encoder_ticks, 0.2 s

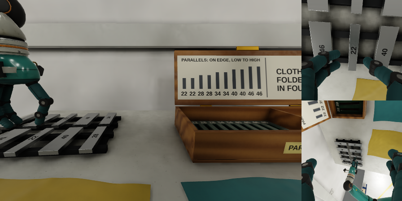R joints 111 70 -31 111 114 -101 -104, 398 -129 395, 28 40 -87, -95 1 -31, 126, tips 0 -75 146, 12 74 147, -12 74 147. L joints 94 81 -74 105 -84 83 -39, 482 300 74, 1 0 -100, 8 -100 0, 42, tips 0 30 145, 12 -29 146, -12 -29 146. Torso joints 441. Base. Head 0 12. Camera 198 0 183, 98 0 -21, 0 -100 0
3306,2849,1697,3312,3344,895,861,126,0,-75,146,12,74,147,-12,74,147,3118,2965,1202,3247,1097,2992,1602,42,0,30,145,12,-29,146,-12,-29,146,441,0,0,2048,2048,2186

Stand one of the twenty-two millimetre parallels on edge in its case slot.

3308,2759,1626,3237,3296,883,856,126,0,-75,146,12,74,147,-12,74,147,3118,2966,1203,3247,1098,2991,1602,42,0,30,145,12,-29,147,-12,-29,147,441,0,0,2048,2049,2186
